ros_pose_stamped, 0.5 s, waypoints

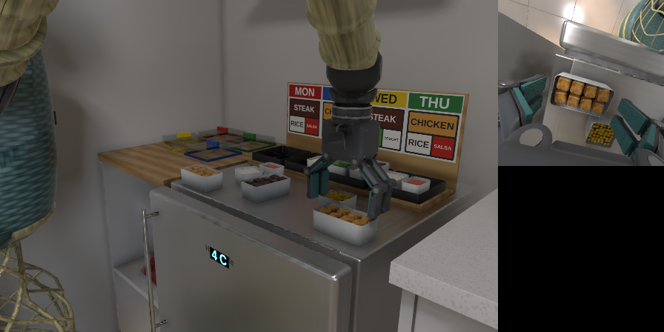R 581 -472 58, 0 0 -100, -15 99 0, 112. Base. Camera 77 -925 315, 53 80 -27, 83 -56 -1
pose: {position: {x: 0.5808, y: -0.4717, z: 0.0578}, orientation: {x: -0.076, y: 0.997, z: 0.000, w: 0.002}}
gripper: {position: 0.1118}
base: {forward: 0.0000, left: 0.0000, turn_left: 0.000}

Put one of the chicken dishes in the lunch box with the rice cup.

pose: {position: {x: 0.5806, y: -0.4690, z: 0.0297}, orientation: {x: -0.076, y: 0.997, z: 0.000, w: 0.002}}
gripper: {position: 0.1120}
base: {forward: 0.0001, left: 0.0000, turn_left: 0.000}
